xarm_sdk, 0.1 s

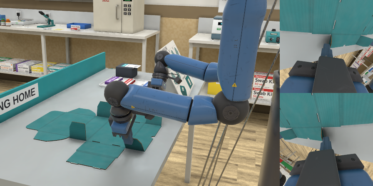R 373 -202 60, 1 46 -89, -3 -89 -46, 0. L 385 127 60, -2 -46 -89, -3 -89 46, 0. Base. Camera 84 1049 546, 26 -91 -31, -96 -28 2
right.set_servo_cartesian([372.8, -202.4, 59.6, -152.8, 0.1, -2.0])
right.set_gripper_position(0)
left.set_servo_cartesian([384.8, 126.8, 59.9, 152.9, 0.0, -2.2])
left.set_gripper_position(0)
base.move(0.0, 0.0, 0.0)

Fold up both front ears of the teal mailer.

right.set_servo_cartesian([374.0, -167.4, 69.6, -154.9, 0.2, -2.1])
left.set_servo_cartesian([382.8, 91.5, 69.8, 155.0, -0.1, -2.2])
left.set_gripper_position(5)
base.move(0.0, -0.1, 0.0)
